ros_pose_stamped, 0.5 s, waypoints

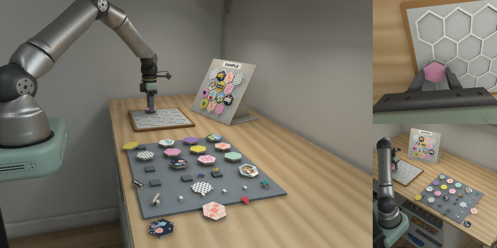R 491 402 856, 0 0 -100, -1 -100 0, 49. Camera 264 -941 1230, 27 91 -32, 96 -29 0
pose: {position: {x: 0.4907, y: 0.4022, z: 0.8563}, orientation: {x: -1.000, y: 0.004, z: 0.001, w: 0.001}}
gripper: {position: 0.0492}

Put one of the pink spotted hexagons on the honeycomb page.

pose: {position: {x: 0.4889, y: 0.4016, z: 0.8513}, orientation: {x: -1.000, y: 0.000, z: 0.001, w: 0.001}}
gripper: {position: 0.0432}
